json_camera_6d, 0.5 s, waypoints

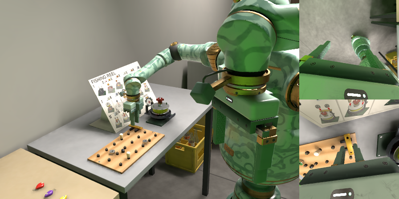R -75 113 1355, 4 92 38, 54 -34 77, 26. L 152 95 463, 4 92 38, -29 -35 89, 110. Base. Camera 670, -4 -92 -38
{"right": {"position": [-0.075, 0.113, 1.355], "rotation": [-0.841, -0.172, 0.513, 0.539, -0.341, 0.770], "gripper": 0.026}, "left": {"position": [0.152, 0.095, 0.463], "rotation": [-0.956, 0.145, -0.255, -0.291, -0.353, 0.889], "gripper": 0.110}, "base": [0.000, 0.000, 0.000]}

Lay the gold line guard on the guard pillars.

{"right": {"position": [-0.072, 0.130, 1.361], "rotation": [-0.833, -0.177, 0.524, 0.552, -0.336, 0.763], "gripper": 0.026}, "left": {"position": [0.152, 0.095, 0.464], "rotation": [-0.956, 0.145, -0.255, -0.291, -0.353, 0.889], "gripper": 0.110}, "base": [0.000, 0.000, 0.000]}
